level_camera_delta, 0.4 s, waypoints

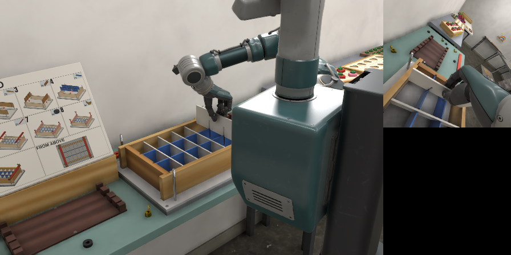R 67 537 1195, 2 100 4, 80 -4 60, 0, tips 14 40 124, 19 53 124, 4 55 125, -10 40 66, -21 39 59. Base. Camera 660, -1 43 90, 100 3 0

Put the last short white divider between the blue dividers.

R500505500t502514495i500489495m500497499r500500500l500500500 B500500500
